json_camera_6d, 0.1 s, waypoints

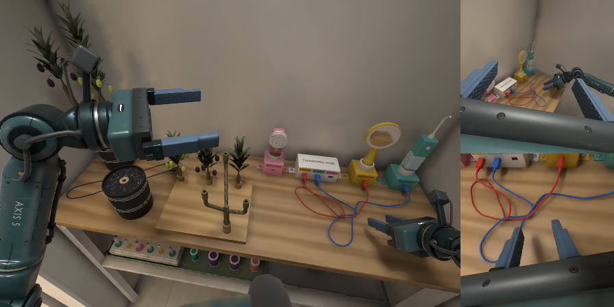R 391 174 582, -14 2 99, 98 -12 14, 42. L -45 -58 343, 95 -15 27, 29 67 -68, 110. Base. Head 8 42. Camera 579, 0 -74 -67
{"right": {"position": [0.391, 0.174, 0.582], "rotation": [-0.120, -0.993, 0.001, 0.983, -0.118, 0.142], "gripper": 0.042}, "left": {"position": [-0.045, -0.058, 0.343], "rotation": [0.079, -0.725, -0.684, 0.295, 0.673, -0.679], "gripper": 0.110}, "base": [0.000, 0.000, 0.000], "head": [0.143, 0.735]}

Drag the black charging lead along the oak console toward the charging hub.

{"right": {"position": [0.391, 0.174, 0.582], "rotation": [-0.114, -0.993, 0.001, 0.984, -0.113, 0.135], "gripper": 0.042}, "left": {"position": [-0.055, -0.059, 0.348], "rotation": [0.079, -0.725, -0.684, 0.295, 0.673, -0.679], "gripper": 0.076}, "base": [0.000, 0.000, 0.000], "head": [0.134, 0.732]}
